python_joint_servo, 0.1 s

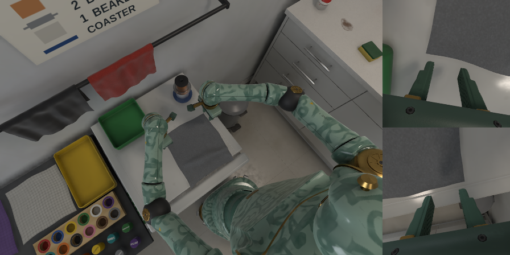R joints 76 14 -77 71 107 -112 4, 537 -69 919, -2 -1 -100, 100 -4 -2, 39. L joints 59 19 -45 76 100 -136 1, 547 170 921, -2 -1 -100, -100 -4 2, 38. Torso joints 353. Base. Camera 299 198 1795, 25 -18 -95, -57 -82 0
right.servo_j([1.331, 0.238, -1.343, 1.239, 1.860, -1.962, 0.071])
right.gripper.move(0.039)
left.servo_j([1.036, 0.332, -0.787, 1.333, 1.743, -2.379, 0.013])
left.gripper.move(0.038)
torso.move(0.353)
base.move(0.000, 0.000, 0.000)

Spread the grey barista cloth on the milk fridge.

right.servo_j([1.312, 0.194, -1.335, 1.160, 1.802, -1.926, -0.017])
left.servo_j([1.026, 0.287, -0.773, 1.272, 1.634, -2.311, -0.100])
